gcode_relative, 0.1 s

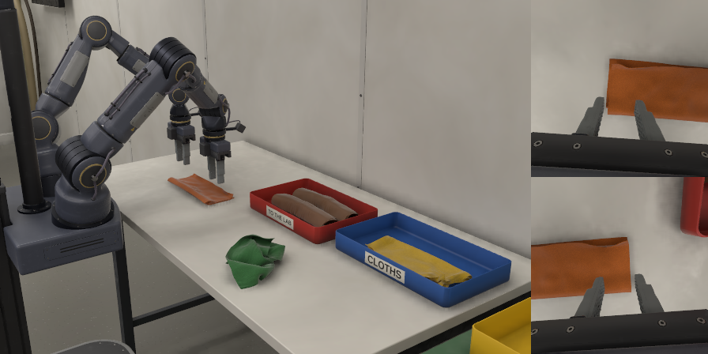R 489 -98 878, 0 0 -100, 0 -100 0, 41. L 488 129 878, 0 0 -100, 1 -100 0, 41. Base. Camera -366 -1703 1504, 51 79 -33, 84 -55 -2

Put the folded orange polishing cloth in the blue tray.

T1 G91 G1 X-0.4 Y-0.4 Z-10.5 A0.5 B0.2 C-0.1 S40.5
T2 G91 G1 X0.4 Y1.1 Z-11.6 A-0.5 B-0.1 C0.1 S40.5
